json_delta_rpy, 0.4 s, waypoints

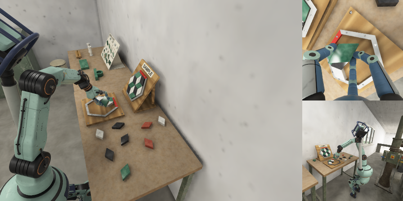R 352 372 94, 42 -6 -91, -90 -17 -40, 32, tips 0 -52 148, 7 6 147, -9 6 147. Base. Camera 278 -595 871, 33 70 -63, 91 -41 3

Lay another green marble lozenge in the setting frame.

{"arm": {"position": {"x": -30.9, "y": 46.9, "z": -6.3}, "rotation": {"roll": -16.2, "pitch": 7.6, "yaw": 29.0}, "grip": 0.12, "thumb": {"thumb_x": 0.0, "thumb_y": 9.9, "thumb_z": -0.4}, "index": {"index_x": -1.3, "index_y": -5.6, "index_z": -1.7}, "middle": {"middle_x": 1.3, "middle_y": -5.4, "middle_z": -1.8}}, "base": {"forward": 0.0, "left": 0.1, "turn_left": 0.0}}
